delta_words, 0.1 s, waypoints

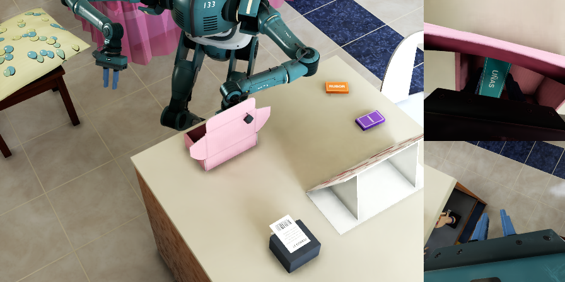R -457 1396 1405, -17 87 -47, -94 0 34, 26. L 5 1476 1223, 0 100 0, -85 0 -53, 49. Base. Camera 1536, -4 78 62, 100 5 0

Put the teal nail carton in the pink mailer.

R right 0 tipaway 0 L down 30 tipaway 0 close 2 B500500500
